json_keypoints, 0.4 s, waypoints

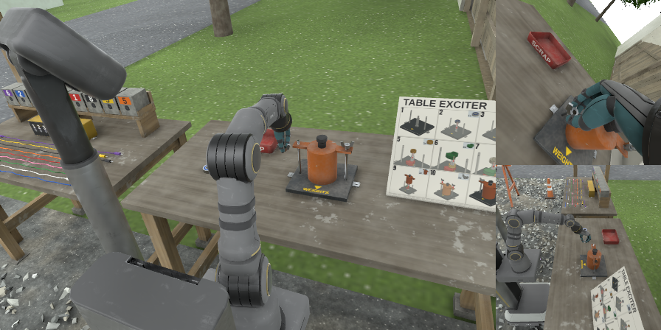R 542 82 976, 0 0 -100, 100 9 0, 12, tips 13 26 105, 20 50 106, 5 51 105. Base. Camera -332 -270 1532, 73 41 -54, 41 -90 -13
{"arm": {"points": [542.0, 81.8, 1095.8, 525.7, 80.7, 975.8, 557.7, 83.6, 975.8], "thumb": [13.1, 25.9, 104.7], "index": [20.0, 50.4, 105.7], "middle": [5.1, 50.8, 105.3]}, "base": [0.0, 0.0, 0.000]}

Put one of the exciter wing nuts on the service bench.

{"arm": {"points": [468.7, 113.9, 1021.0, 458.5, 114.3, 901.0, 478.5, 114.9, 901.0], "thumb": [13.0, 31.2, 102.7], "index": [19.5, 47.0, 104.4], "middle": [5.1, 48.0, 104.1]}, "base": [0.0, -0.1, 0.000]}
